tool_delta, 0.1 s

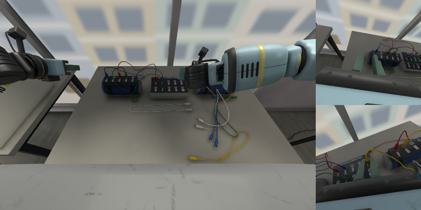R 156 335 437, 16 57 81, 98 -1 -18, 12. L -350 259 377, 8 58 81, 100 -1 -9, 25. Base. Head 0 54. Camera 1304, 0 81 59, 100 0 0

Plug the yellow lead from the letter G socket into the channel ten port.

R467494526514508491488 L500500500 B500500500
